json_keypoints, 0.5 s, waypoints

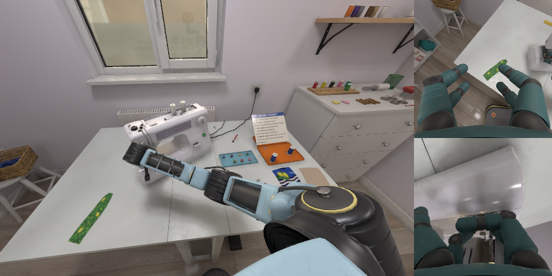R 648 -67 842, 54 -16 -82, 28 96 0, 54, tips 18 -92 115, 19 -21 84, -19 10 130, -19 -8 130. L 474 291 1080, 64 5 -77, 9 -100 0, 51, tips 19 34 131, 19 -33 131, -19 -33 131, -19 33 131. Base. Head -34 40. Camera 124 -46 1373, 63 -43 -65, -57 -82 0
{"right": {"points": [582.9, -48.6, 941.3, 637.8, -103.0, 842.3, 658.4, -31.5, 842.4], "thumb": [18.1, -91.7, 115.0], "index": [18.6, -21.1, 84.5], "middle": [-18.6, 10.0, 130.2], "ring": [-18.6, -7.9, 130.5]}, "left": {"points": [396.7, 285.2, 1171.5, 476.5, 256.2, 1079.6, 470.5, 326.7, 1079.4], "thumb": [19.0, 33.6, 130.9], "index": [18.6, -33.4, 130.9], "middle": [-18.6, -33.3, 130.9], "ring": [-18.6, 33.4, 131.1]}, "base": [0.0, 0.0, 0.000], "head": [-0.601, 0.701]}

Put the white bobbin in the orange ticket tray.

{"right": {"points": [582.8, -48.5, 945.9, 637.9, -103.2, 847.1, 658.7, -31.3, 847.2], "thumb": [18.1, -91.4, 115.5], "index": [18.6, -20.8, 84.3], "middle": [-18.6, -1.6, 124.6], "ring": [-18.6, 4.7, 124.7]}, "left": {"points": [397.1, 284.4, 1171.7, 476.4, 255.7, 1079.1, 470.3, 327.0, 1079.4], "thumb": [19.0, 34.0, 131.0], "index": [18.6, -34.1, 131.3], "middle": [-18.6, -33.7, 131.2], "ring": [-18.6, 33.5, 131.3]}, "base": [-0.1, -0.4, -0.001]}
